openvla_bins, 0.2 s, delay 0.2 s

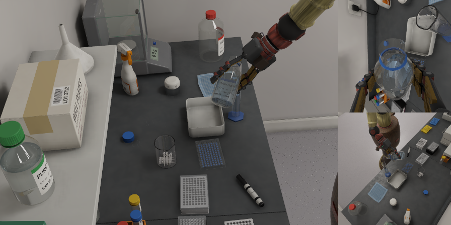R 178 -93 1421, -66 58 48, 74 41 54, 71. Camera 1132, -8 -74 -66

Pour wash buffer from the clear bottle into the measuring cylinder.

135 136 125 147 111 116 120
